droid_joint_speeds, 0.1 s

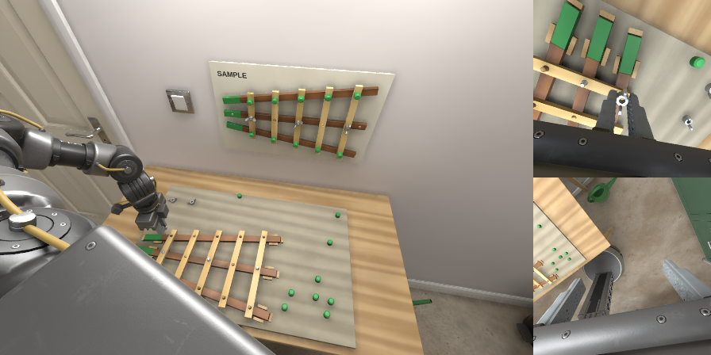R joints -29 140 46 109 -77 41 146, 453 -358 539, 0 0 -100, 0 -100 0, 110. L joints 59 84 -103 104 -48 -12 48, 286 570 86, 0 0 -100, 84 54 0, 16. Torso joints 925. Base. Head 33 47. Camera 117 43 781, 58 37 -73, 54 -84 0

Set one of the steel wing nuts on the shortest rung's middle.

[0.01, -0.01, 0.00, 0.01, 0.00, 0.00, 0.01, 0.00, -0.25, 0.12, 0.05, 0.39, 0.15, -0.28, 2.17, 1.00, 0.000, 0.000, 0.000, 0.00, 0.00, 0.00]
